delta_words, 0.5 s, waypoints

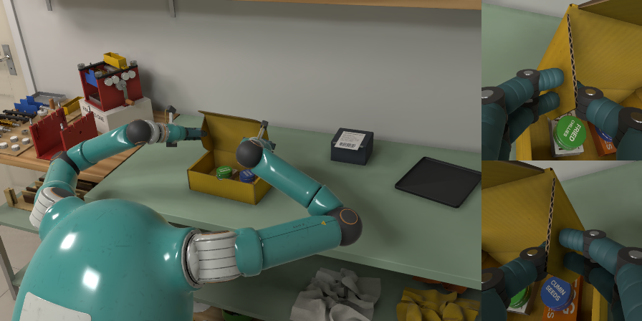R 6 774 1452, 13 37 92, 92 29 -25, 0, tips 0 -9 145, 12 6 145, -12 8 147. L -178 775 1546, 68 38 62, 73 -29 -62, 0, tips 0 9 145, 12 -6 144, -12 -8 146. Base. Camera 942, -3 49 87, 100 7 0

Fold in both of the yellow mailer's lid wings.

R left 14 down 37 near 21 tipnear 2 ccw 3t500531479i500481491m500473484 L left 11 down 37 near 23 tipnear 2 cw 3 tipleft 1 open 1t500470481i500519492m500525486 B500500500
